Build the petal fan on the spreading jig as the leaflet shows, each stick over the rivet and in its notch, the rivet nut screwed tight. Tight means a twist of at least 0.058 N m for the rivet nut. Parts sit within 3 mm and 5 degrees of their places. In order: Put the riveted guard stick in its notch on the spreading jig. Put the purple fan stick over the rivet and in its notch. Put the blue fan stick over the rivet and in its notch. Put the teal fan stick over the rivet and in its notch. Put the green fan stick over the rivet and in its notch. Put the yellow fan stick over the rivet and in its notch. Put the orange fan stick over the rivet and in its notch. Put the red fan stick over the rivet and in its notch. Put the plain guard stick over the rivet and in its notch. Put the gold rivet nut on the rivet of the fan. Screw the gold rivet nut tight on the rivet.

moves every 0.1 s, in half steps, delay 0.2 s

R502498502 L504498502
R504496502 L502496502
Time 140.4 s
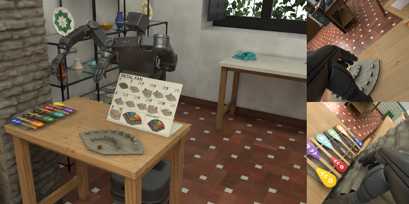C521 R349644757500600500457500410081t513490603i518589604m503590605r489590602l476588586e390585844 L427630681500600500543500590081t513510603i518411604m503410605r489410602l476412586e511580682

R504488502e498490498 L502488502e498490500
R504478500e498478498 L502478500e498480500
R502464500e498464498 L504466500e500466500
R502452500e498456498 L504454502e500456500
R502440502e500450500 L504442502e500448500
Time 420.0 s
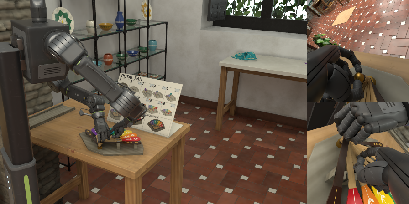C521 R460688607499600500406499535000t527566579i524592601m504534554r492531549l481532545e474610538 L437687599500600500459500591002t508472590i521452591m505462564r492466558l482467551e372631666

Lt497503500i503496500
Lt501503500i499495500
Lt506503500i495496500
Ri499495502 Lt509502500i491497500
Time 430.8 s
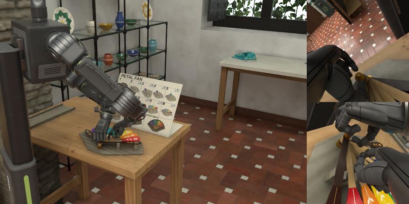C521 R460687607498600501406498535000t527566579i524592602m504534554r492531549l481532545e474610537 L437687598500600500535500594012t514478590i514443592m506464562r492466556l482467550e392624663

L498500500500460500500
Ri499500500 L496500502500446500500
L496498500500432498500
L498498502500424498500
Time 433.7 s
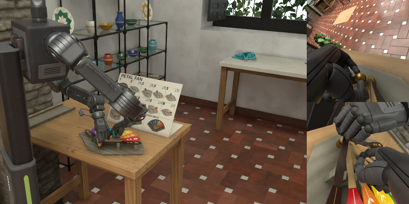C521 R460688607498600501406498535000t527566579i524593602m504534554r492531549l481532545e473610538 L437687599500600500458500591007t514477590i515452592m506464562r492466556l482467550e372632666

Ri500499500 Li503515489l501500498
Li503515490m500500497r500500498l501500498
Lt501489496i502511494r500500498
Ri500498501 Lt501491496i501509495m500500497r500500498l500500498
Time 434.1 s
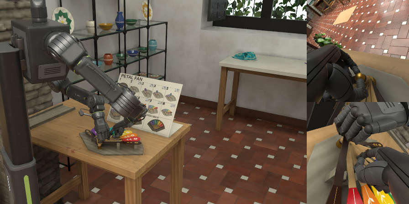C521 R460688607498600501406498535000t527566579i524593602m504534554r492531549l481532545e474610537 L438687599500600500458500591004t514474590i516452591m506464560r492467553l482467548e372632666

Lr500500498l500500498
Lm500500497r500500498
Ri500498501
L498500500500502500500m500500498r500499498l500499498
L498500500500512500500
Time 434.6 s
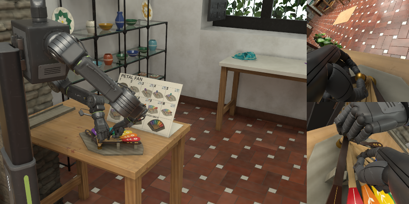C521 R460688607498600501406498535000t527566579i524593602m504534554r492531549l481532545e474610537 L437687599500600500458500591004t515474590i515452592m506464555r492467550l482467545e372631666

L496500500500524500500
L496500500500534500500m500499499r500499499l500499499
L496498500500538500500
L496498500500540500500
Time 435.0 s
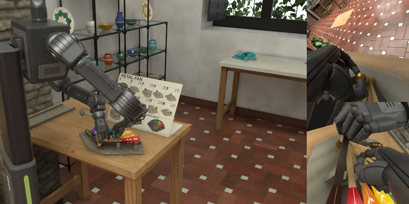C521 R460688607498600501406498535000t527566579i524593602m504534554r492531549l481532545e474610537 L437687599500600500464500593004t515474590i515452592m506464554r492466548l482466543e373631666

Ri500499500 L496498498500540500500
L498498498500540500500r499499499
Ri500498500 L498498498500540500500
Ri499497501 L496498500500540500500
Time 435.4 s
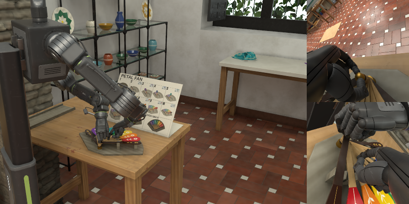C521 R460688607498600501406498535000t527566579i524593602m504534554r492531549l481532545e474610537 L437687599500600500485500599004t515474590i515452592m506463553r492465548l482465543e379629667

L496498500500540500500
L496498500500532500500
L498498500500524500500e526488498
Ri500496501 L498498500500518498500
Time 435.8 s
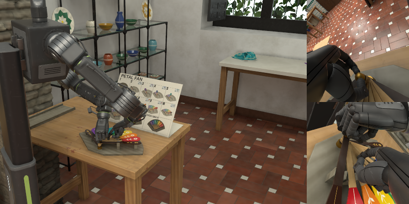C521 R460688607498600501406498535000t527566579i524593601m504534554r492531549l481532545e474610537 L437687598500600500507500600004t515474590i515452592m506463553r491464547l482465543e384627666

L498498500500514500500
L498498500500514500500
Ri500496502 L498498500500512500500
L498498500500514500500
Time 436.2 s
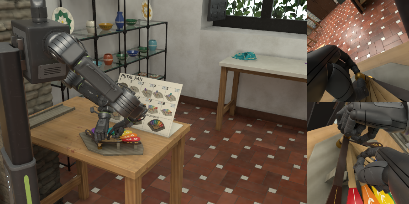C521 R460688607498600501406498535000t527566579i524593601m504534554r492531549l481532545e474610537 L437687598500600500518500598004t516474590i515452592m506463553r491464547l482465543e388625666

L498498500500514500500
L498498500500514500500
L498498500500514500500
Ri499496501 L498498500500512500500
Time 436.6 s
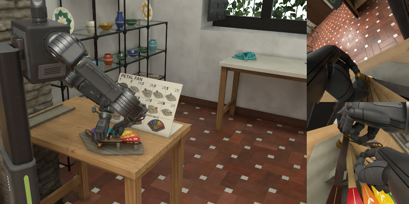C521 R460688607498600501406498535000t527566579i524592602m504534554r492531549l481532545e474610537 L437687598500600500525500597004t516474590i515452592m506463553r491464547l482465543e390625665

L498498500500514498500
R498498500500500500500 L498500500500498500500
hold
Lt498491496i502510494r500499500
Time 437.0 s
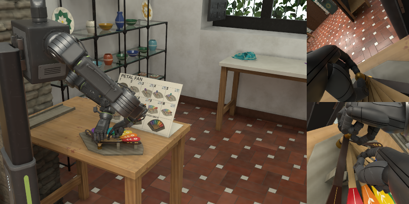C521 R460688607498600501406498535000t527566579i524592602m504534554r492531549l481532545e474610537 L437687598500600499532500595004t516474590i515452592m506463553r491464547l482465543e392624664

Ri500497501
R498500500
Ri500498501
hold
Ri500499501
hold
Ri500500501
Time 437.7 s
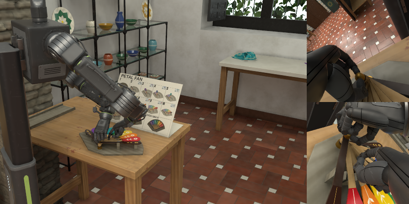C521 R460688607497600501406497535000t527566579i524591603m504534554r492531549l481532545e474610537 L437687598500600499528501596004t515474590i515452592m506463553r491464547l482465543e391624665

Ri500499500
Ri500497501
hold
Ri500500499
Ri500499500
Ri500500499
Ri500501500
hold
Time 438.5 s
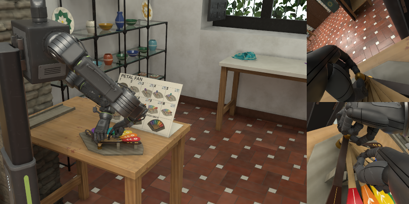C521 R460688607497600501407497535000t527566579i524591602m504534554r492531549l481532545e474610537 L437687598500600499528501596004t515474590i515452592m506463553r491464547l482465543e391624664

Ri500501500
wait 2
Lt499494498i501507497
Lt500499499i500502499
Lt500501500i500499500
Lt500502500i500498500
Lt500502500i500498500
Lt500503500i500498500
Lt499505500i499493499m500501502r500500501l500500501
Lt499503500m500500505r500500503l501502502
Ri501500499 Lt499500500m500501506r500501504l500502504
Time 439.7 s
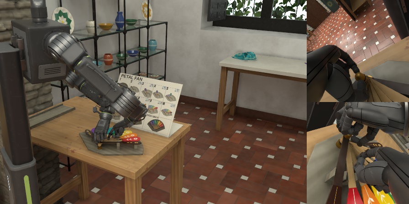C521 R460688607497600501406497535000t527566579i524592602m504534554r492531549l481532545e474610537 L437687598500600500528501596009t515478590i515449592m506463553r491464547l482465543e391624664

Lt500498500m500500505r500502506l500501503
Lm500500504
Ri500501500 Lr500501503l501500501
Lm499500502l501500501
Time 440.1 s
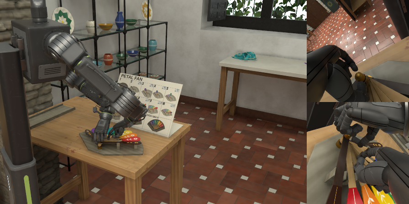C521 R460688607497600501406497535000t527566579i525592601m504534554r492531549l481532545e474610537 L437687598500600500528501596013t514479590i514443591m506464560r491465553l482467546e391624664

Lr500500501l500500501
Ri499499501 Lm500500501l500500501
Ll500500501
Ll500500501
Ri500498501 Ll500500501
Ll500500501
hold
Ll501500501
hold
Ri499499500
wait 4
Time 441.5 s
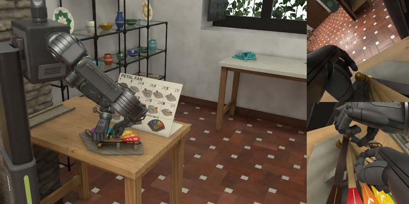C521 R460688607497600501406497535000t527566579i524593602m504534554r492531549l481532545e474610537 L437687598500600500528501596012t514478590i514443591m505463562r491466555l482467550e391624664

hold
L498498500500488500500
L498498500500472500500
Ri500498500 L498498502500450500500
L498500502500430500500
Ri500498501 L496500502500418498500
Ri500499501 L496500502500416498500
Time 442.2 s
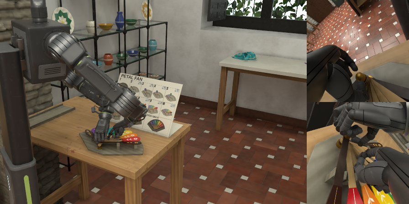C521 R460688607497600501406497535000t527566579i524592602m504534554r492531549l481532545e474610537 L437687598499600500517500599012t514478590i514443591m505463562r491466555l482467550e388625666

L498498502500426498500
L498498500498442498500
L498498500498464498500
hold
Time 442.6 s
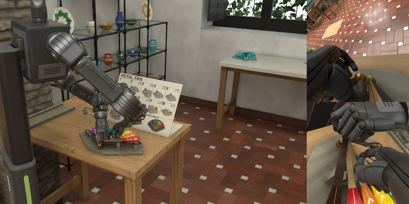C521 R460688607497600501406497535000t527566579i524591602m504534554r492531549l481532545e474610537 L437687599500600500474500596012t514478590i514443591m505463562r491466555l482467550e377629668

hold
L498500500500498500500
Ri501500500
hold
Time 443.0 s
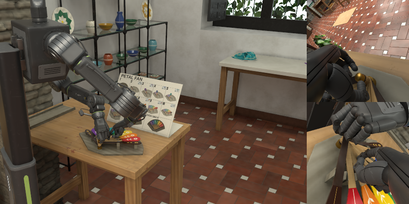C521 R460688607497600501406497535000t527566579i524592602m504534554r492531549l481532545e474610537 L437687599500600499459501591012t514478590i514443591m505463562r491466555l482467550e373631667

hold
R498502500
R498504500
hold
hold
Ri499500500
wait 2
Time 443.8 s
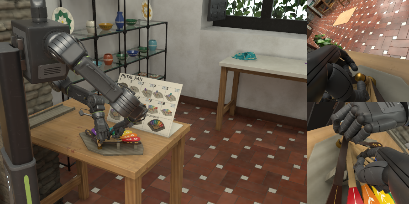C521 R460688607497600501407497535000t527566579i525593602m504534554r492531549l481532545e473610538 L437687599500600499458501591012t514478590i514443591m505463562r491466555l482467550e373631667

Lt501495500i501505500
hold
Ri500499501 Li500505500
Lt500502500i500505500
hold
Li501505500
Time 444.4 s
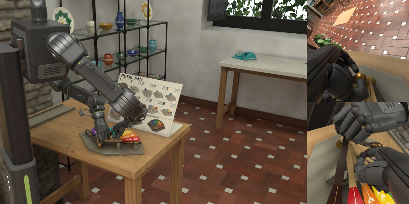C521 R460688607497600501406497535000t527566579i524593602m504534554r492531549l481532545e473610538 L437687599500600499458501591007t515475591i515447591m505463562r491466555l482467550e373631667

Ri499500500 Li501505500
Lt500496498i500503498
Lt501488495i502509494m500500498r500500498l500500498
Ri500499500 Lt502481491i503515489m500500497
Lt502481490i503517487r500500498
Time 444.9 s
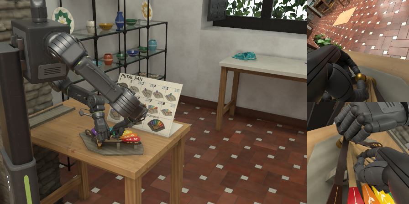C521 R460688607497600501407497535000t527566579i524593602m504534554r492531549l481532545e473610538 L437687599500600499458501591005t514476590i515452591m505463562r491466555l482467550e373631667

Ri500498500 Lt503480489i503519486m500500497r500500498l501500498
Ri500498501 Lt503480489r500500498
Ri500498501 Lm500500497r500500498l501500498
Lr500500498l500500498
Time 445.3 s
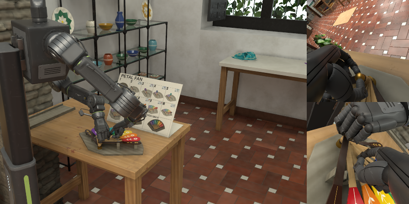C521 R460688607497600501406497535000t527566579i524593601m504534554r492531549l481532545e473610538 L437687599500600499458501591004t514474590i516452592m506463558r492466552l483467547e373631667

Ri500498501
L498500500502502500500m500500498r500500498l500500498
L498500500502512500500
L498500498500524500500
Ri499497501 L498500498500534500500m500499498r500499498l500499499
